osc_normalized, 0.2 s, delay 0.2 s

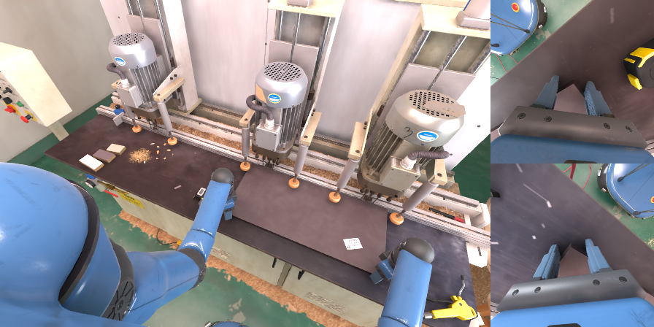R 508 -306 855, 0 -1 -100, -71 71 0, 51. L 511 306 855, -1 1 -100, 71 71 0, 51. Base. Head 24 49. Camera 97 32 1714, 60 27 -75, 41 -91 0

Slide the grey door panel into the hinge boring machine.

[-0.049, -0.032, 0.050, 0.004, 0.004, -0.002, -0.21, -0.053, 0.034, 0.056, 0.003, -0.006, 0.006, -0.21, 0.005, 0.000, 0.000, 0.000, 0.000]
